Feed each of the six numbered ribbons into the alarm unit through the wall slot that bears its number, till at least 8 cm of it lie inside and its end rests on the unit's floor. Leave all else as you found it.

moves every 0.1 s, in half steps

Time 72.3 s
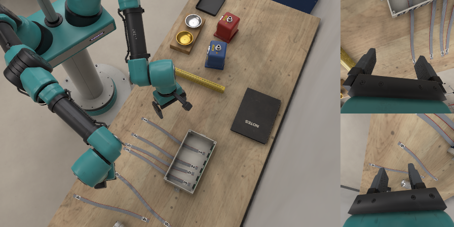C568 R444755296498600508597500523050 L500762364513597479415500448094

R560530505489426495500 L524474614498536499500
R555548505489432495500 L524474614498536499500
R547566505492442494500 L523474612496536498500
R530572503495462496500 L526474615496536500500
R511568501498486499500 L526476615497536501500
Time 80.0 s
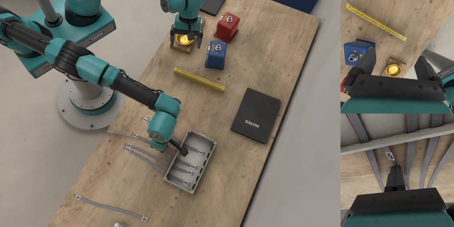C568 R490787333500600500455500411000 L514748424496595468401500512094

hold
hold
hold
hold
hold
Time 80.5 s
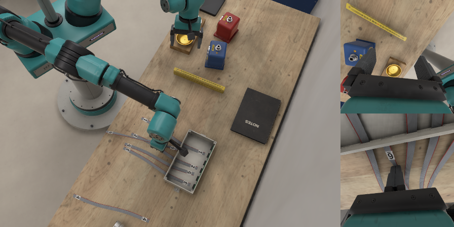C568 R490787333500600500455500411000 L514748424496595468401500512094

hold
hold
hold
hold
hold
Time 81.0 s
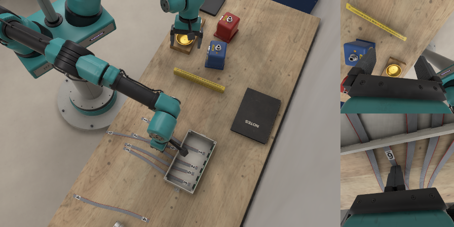C568 R490787333500600500455500411000 L514748424496595468401500512094

hold
hold
hold
hold
hold
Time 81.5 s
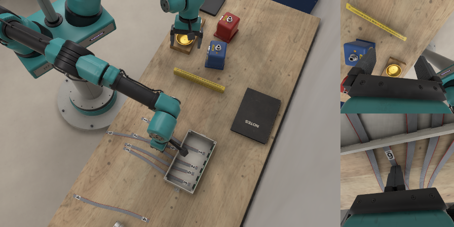C568 R490787333500600500455500411000 L514748424496595468401500512094

hold
hold
R502500501500502500500
R502496501500508500500
R504490502500514500500
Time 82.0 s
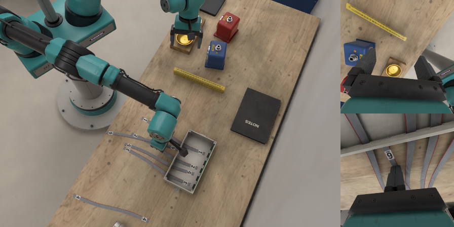C568 R490787333500600500451500413000 L514748424496595468401500512094

R504488502500518500500
R504492502500516500500
R502494501500512500500
hold
R500498500500502500500
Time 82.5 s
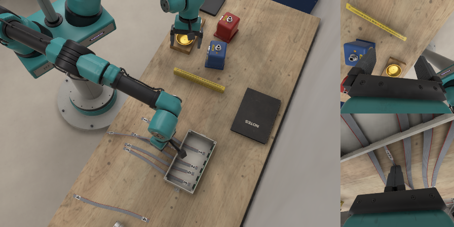C568 R491785333500600500442500419000 L514748424496595468401500512094

R500500500
hold
hold
hold
hold
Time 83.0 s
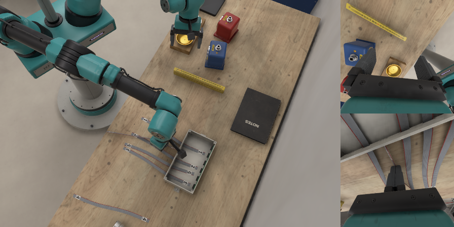C568 R491785333500600500442500419000 L514748424496595468401500512094

hold
hold
hold
hold
hold
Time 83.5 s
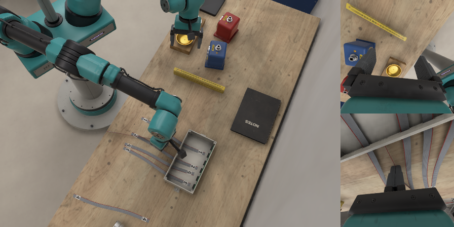C568 R491785333500600500442500419000 L514748424496595468401500512094

hold
hold
hold
hold
hold
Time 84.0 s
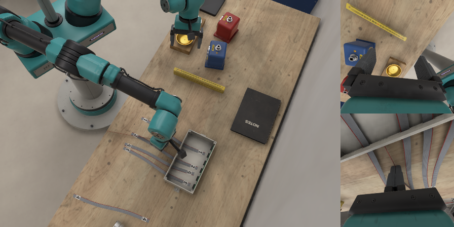C568 R491785333500600500442500419000 L514748424496595468401500512094

hold
hold
hold
hold
hold
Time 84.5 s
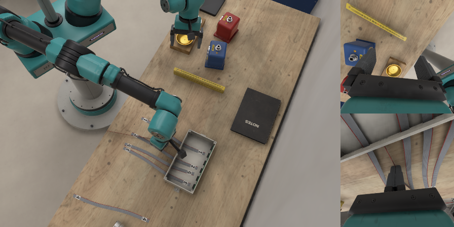C568 R491785333500600500442500419000 L514748424496595468401500512094

R500488500
R497470501
R494442504
R488416507
R476396513
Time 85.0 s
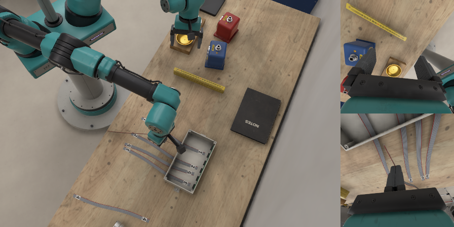C568 R489770335500600500442500419000 L514748424496595468401500512094

R464388518
R457388524500498500500
R450394529
R444394537
R442402545502498501500
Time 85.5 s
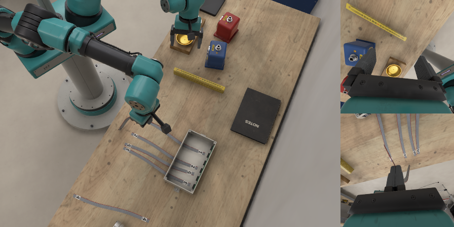C568 R476740343500600500443500418000 L514748424496595468401500512094

R446416551
R453438550
R468460542
R481478526
R498500508
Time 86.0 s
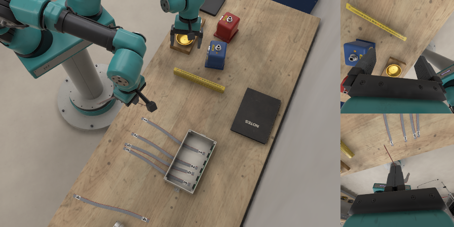C568 R466728354500600500443500418000 L514748424496595468401500512094

R516518495
R533544483
R546562474
R558580468
R561590466
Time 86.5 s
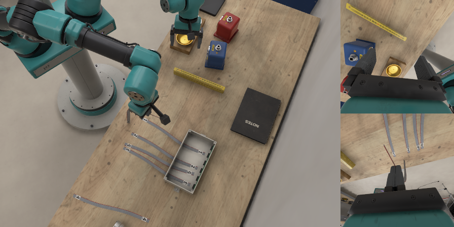C568 R478743347500600501443500418000 L514748424496595468401500512094

R561600466
R555602469
R545606473
R535610479
R523604485
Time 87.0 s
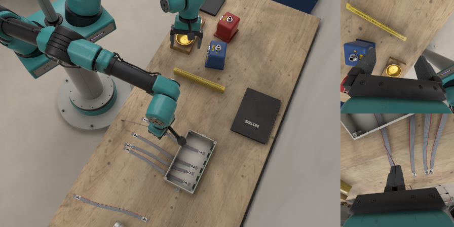C568 R490772340499600501443500418000 L514748424496595468401500512094

R513590486
R506564492
R502540496
R496522494
R495516491
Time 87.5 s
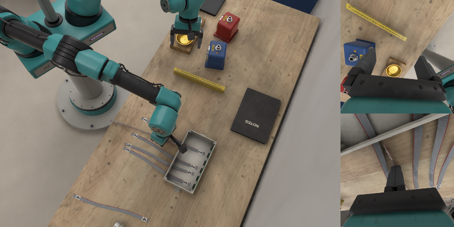C568 R491786338500600501443500418000 L514748424496595468401500512094

R494508486
R492506485
R494504486
R496506489
R496506494
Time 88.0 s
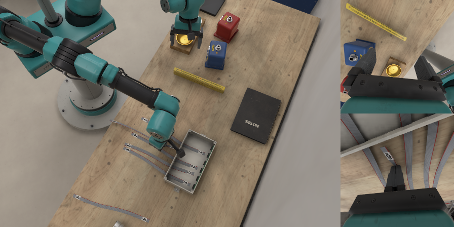C568 R490787334500600500443500418000 L514748424496595468401500512094

hold
hold
hold
hold
hold
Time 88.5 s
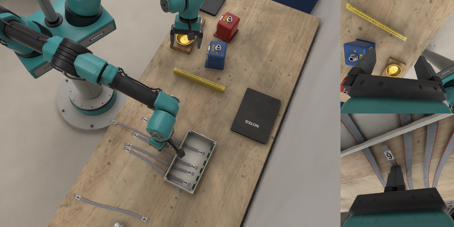C568 R489787334500600500443500418000 L514748424496595468401500512094

hold
hold
hold
hold
hold
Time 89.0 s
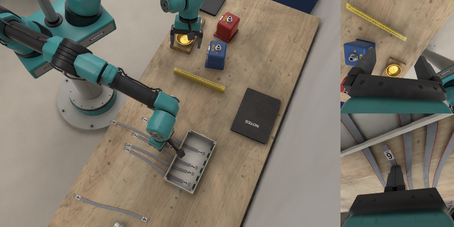C568 R489787334500600500443500418000 L514748424496595468401500512094

hold
hold
hold
R498502499500500500516
hold
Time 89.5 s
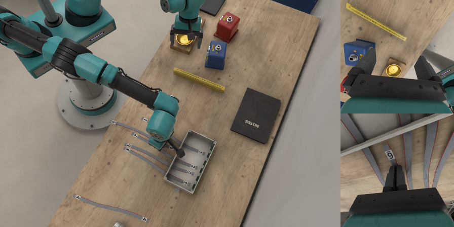C568 R489787334500600500443500418008 L514748424496595468401500512094

hold
R501502498
R501494498500502500530
R501478498
R500464500
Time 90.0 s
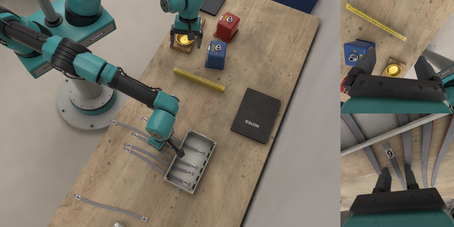C568 R489784334500600500443500418038 L514748424496595468401500512094

R500460500
R502468501
R502484501
hold
hold
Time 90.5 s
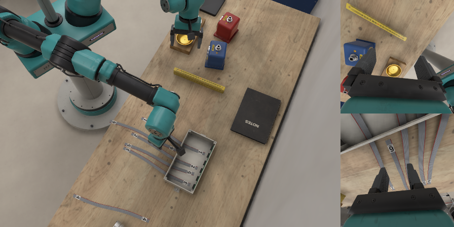C568 R489779334500600500443500418045 L514748424496595468401500512094

R500508500500492500470
R500514500500486500500
R501524498500482500500
R501528498500482500500
R500526500500488500500
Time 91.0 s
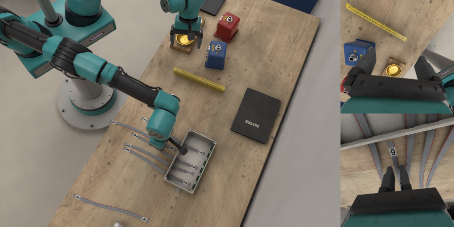C568 R490785334500600500454500411015 L514748424496595468401500512094

R500520500500494500493
R500516500
R500516500
hold
hold
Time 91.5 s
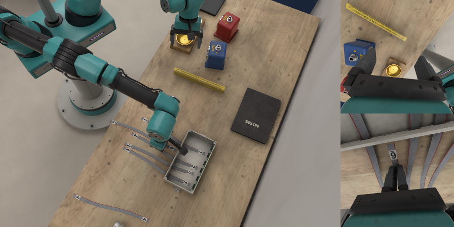C568 R490787334500600500456500410007 L514748424496595468401500512094

R500504500500500500497
R500500500
R500492500
R501484498500502500500
R504492497
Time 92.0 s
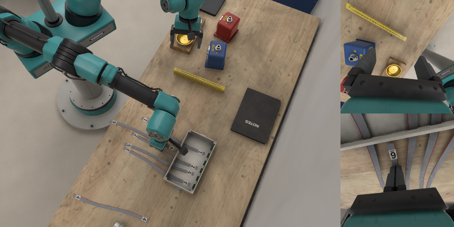C568 R490785333500600500455500411001 L514748424496595468401500512094

R504504497
R501512498
R500510500
R500508500
hold
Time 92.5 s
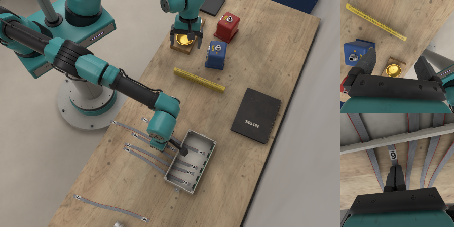C568 R490787333500600500455500411001 L514748424496595468401500512094

hold
R503492499
R508486497
R507488499
hold
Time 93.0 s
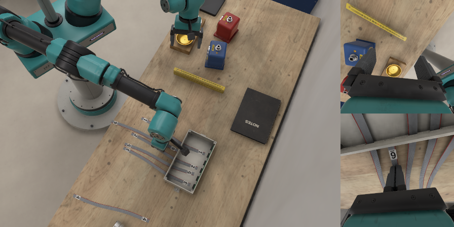C568 R491785333500600500455500411001 L514748424496595468401500512094

hold
hold
hold
hold
hold
R501498498
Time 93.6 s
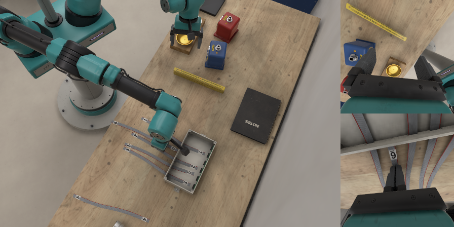C568 R491785333500600500455500411001 L514748424496595468401500512094

R504498495
R507500495
R509502495
R506500496
hold
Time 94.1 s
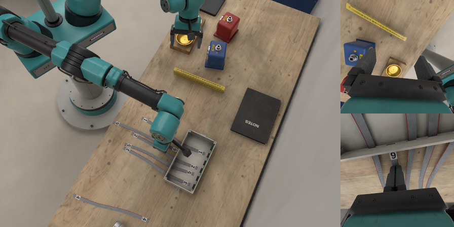C568 R493785332500600500455500411001 L514748424496595468401500512094

hold
hold
hold
R517504493495500488500
R531506486492500480500
